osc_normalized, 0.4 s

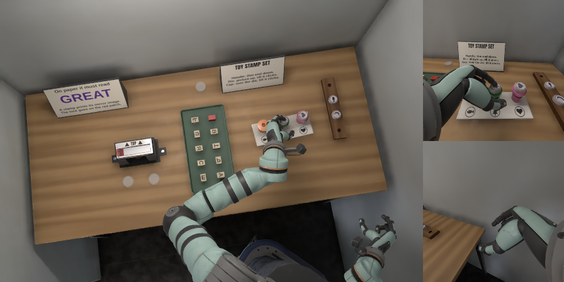R 377 -4 937, 51 50 -71, 70 -71 0, 32, tips 13 9 104, 12 70 106, 6 37 62. L 483 335 874, 63 -29 -72, -37 -93 4, 22, tips 13 -16 105, 16 -63 106, 6 -37 62. Base. Camera 88 309 2205, 17 14 -98, 57 -82 -2

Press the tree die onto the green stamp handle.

[-0.004, -0.002, 0.002, 0.000, 0.000, 0.000, 0.20, 0.000, 0.000, 0.000, 0.000, 0.000, 0.000, 0.000, 0.000, 0.000, -0.003, -0.002, -0.013, 0.000, 0.000, 0.000, 0.46, 0.000, 0.000, 0.000, -0.011, 0.005, -0.004, 0.000, 0.000, 0.000, 0.000, 0.000, 0.000]
